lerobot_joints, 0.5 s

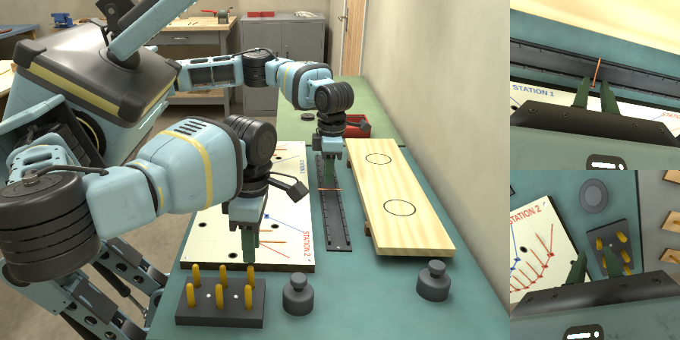R joints 142 65 -106 122 -79 89 -119, 426 -301 944, 0 0 -100, -9 -100 0, 32. L joints 124 15 -96 73 96 -87 57, 589 71 896, -1 0 -100, 1 -100 0, 21. Torso joints 365. Base. Camera 492 -904 1406, -8 89 -45, 100 8 -2
{"right_j1.pos": 142.5, "right_j2.pos": 64.6, "right_j3.pos": -105.7, "right_j4.pos": 122.3, "right_j5.pos": -79.4, "right_j6.pos": 88.8, "right_j7.pos": -118.6, "right_grip.pos": 29, "left_j1.pos": 124.5, "left_j2.pos": 15.4, "left_j3.pos": -95.9, "left_j4.pos": 72.7, "left_j5.pos": 96.1, "left_j6.pos": -87.4, "left_j7.pos": 57.2, "left_grip.pos": 19, "t1.pos": 364.9, "forward.pos": 0.0, "left.pos": 0.0, "turn_left.pos": 0.0}

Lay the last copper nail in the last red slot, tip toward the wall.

{"right_j1.pos": 141.6, "right_j2.pos": 66.1, "right_j3.pos": -106.7, "right_j4.pos": 122.7, "right_j5.pos": -80.9, "right_j6.pos": 88.0, "right_j7.pos": -119.8, "right_grip.pos": 29, "left_j1.pos": 123.1, "left_j2.pos": 14.3, "left_j3.pos": -96.4, "left_j4.pos": 70.2, "left_j5.pos": 95.0, "left_j6.pos": -86.2, "left_j7.pos": 55.9, "left_grip.pos": 19, "t1.pos": 365.8, "forward.pos": 0.0, "left.pos": -0.1, "turn_left.pos": 0.0}
